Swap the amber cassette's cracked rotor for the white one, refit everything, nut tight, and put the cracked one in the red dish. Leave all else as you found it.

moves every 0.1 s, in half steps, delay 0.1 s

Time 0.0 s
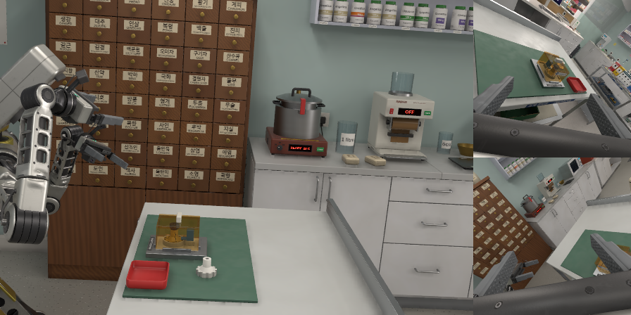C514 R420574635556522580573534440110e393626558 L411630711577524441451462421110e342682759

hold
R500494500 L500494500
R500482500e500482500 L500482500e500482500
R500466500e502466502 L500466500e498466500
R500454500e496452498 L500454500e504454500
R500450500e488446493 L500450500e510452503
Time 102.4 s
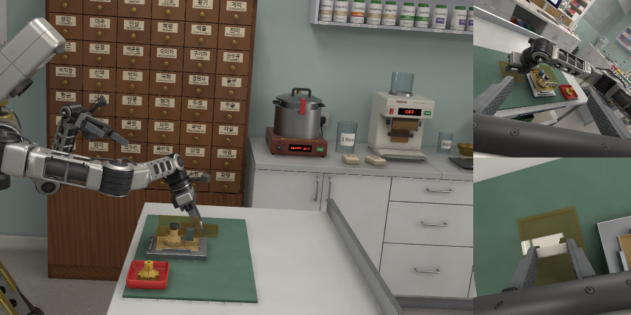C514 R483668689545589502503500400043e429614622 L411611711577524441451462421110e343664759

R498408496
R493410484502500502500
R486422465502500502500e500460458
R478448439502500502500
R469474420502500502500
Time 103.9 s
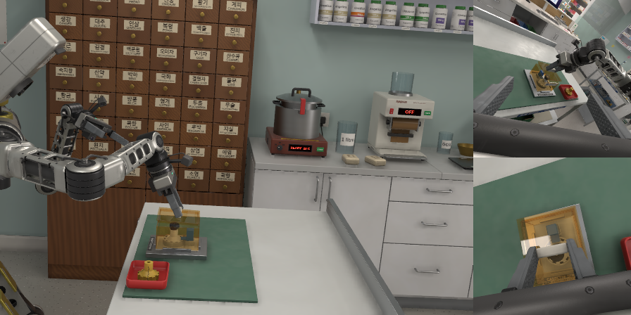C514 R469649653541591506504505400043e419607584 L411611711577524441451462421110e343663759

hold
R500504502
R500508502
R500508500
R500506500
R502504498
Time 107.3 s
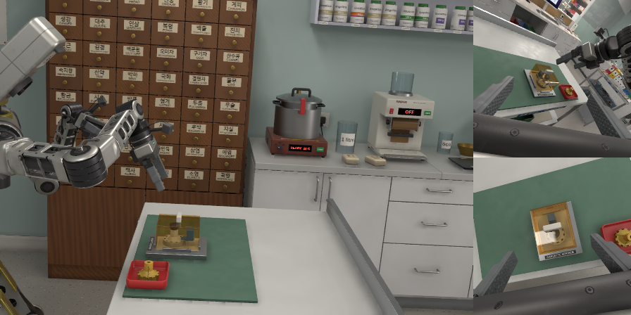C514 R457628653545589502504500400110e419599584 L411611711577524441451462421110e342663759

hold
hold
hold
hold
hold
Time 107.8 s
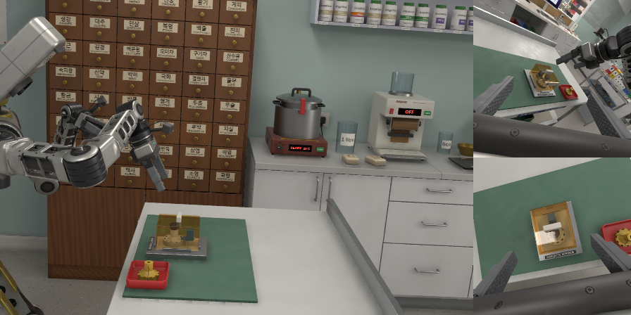C514 R457628653545589502504500400110e419599584 L411611711577524441451462421110e342663759

hold
hold
hold
hold
hold
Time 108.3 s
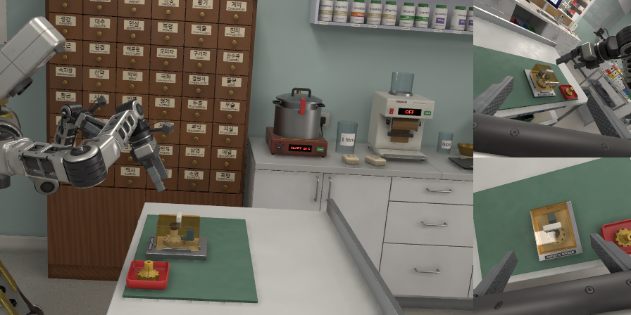C514 R457628653545589502504500400110e419599584 L411611711577524441451462421110e342663759

done
